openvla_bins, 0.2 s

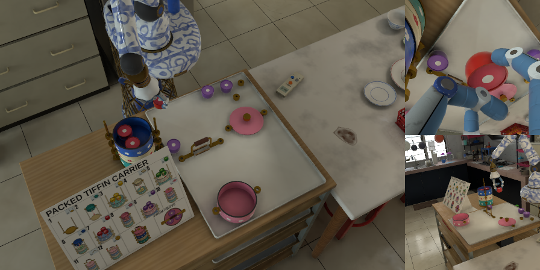R -171 -115 1556, 18 42 89, 76 -64 15, 48, tips 0 28 102, 30 16 147, -31 16 148. Base. Camera 1419, -1 -55 -84

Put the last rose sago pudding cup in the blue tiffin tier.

103 141 97 128 132 133 59 128 128 128 128 128 128 128 128 128 128 128 128
